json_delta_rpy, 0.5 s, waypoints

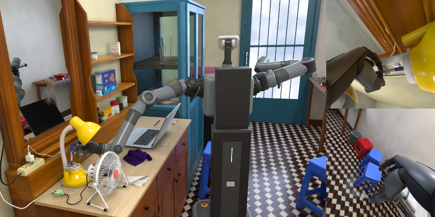R 446 -424 309, -1 0 -100, 15 -99 0, 52, tips 16 -1 124, 28 93 125, 6 43 74, -13 41 66. L -363 846 168, -87 49 6, -46 -76 -46, 0, tips 17 -36 107, 25 -54 109, 6 -45 64, -14 -42 57. Base. Camera -1584 302 741, 96 5 -28, 5 -100 -3

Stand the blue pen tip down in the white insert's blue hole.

{"right": {"position": {"x": 0.1, "y": -0.1, "z": -0.1}, "thumb": {"thumb_x": 0.1, "thumb_y": 0.1, "thumb_z": 0.0}, "index": {"index_x": -0.1, "index_y": 0.4, "index_z": -0.1}, "middle": {"middle_x": 0.0, "middle_y": 0.0, "middle_z": 0.1}, "ring": {"ring_x": -0.1, "ring_y": -0.1, "ring_z": -0.5}}, "left": {"position": {"x": -1.7, "y": -0.4, "z": -19.4}, "rotation": {"roll": 0.0, "pitch": -0.1, "yaw": 0.0}, "thumb": {"thumb_x": 1.0, "thumb_y": -0.8, "thumb_z": 0.0}, "index": {"index_x": 0.0, "index_y": 3.5, "index_z": -2.0}, "middle": {"middle_x": 0.0, "middle_y": 1.1, "middle_z": 2.6}, "ring": {"ring_x": 0.0, "ring_y": 0.0, "ring_z": 1.5}}}
